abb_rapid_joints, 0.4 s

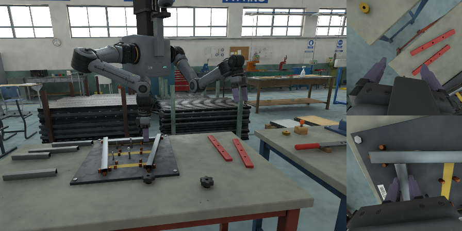R joints 78 68 -109 120 -66 -19 -92, 332 -336 25, 0 0 -100, 77 -64 0, 25. L joints 44 -11 -10 75 -2 -106 17, 658 76 208, 24 -7 -97, -1 -100 7, 94. Torso joints 489. Base. Camera 1127 -973 409, -66 71 -25, 73 68 -2
T_ROB_R: MoveAbsJ [77.8,68.3,-108.5,120.3,-65.9,-18.6,-91.6], vmax, fine, tool0;
T_ROB_R: g_MoveTo 24.5;
T_ROB_L: MoveAbsJ [44.2,-11.2,-10.0,75.2,-1.8,-106.3,16.5], vmax, fine, tool0;
T_ROB_L: g_MoveTo 94.0;
Set_torso [489.3];
Set_base [0.0,0.0,0.0];

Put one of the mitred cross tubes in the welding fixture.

T_ROB_R: MoveAbsJ [77.4,68.2,-108.6,120.0,-65.5,-18.9,-91.9], vmax, fine, tool0;
T_ROB_R: g_MoveTo 40.5;
Set_base [0.1,0.0,0.0];
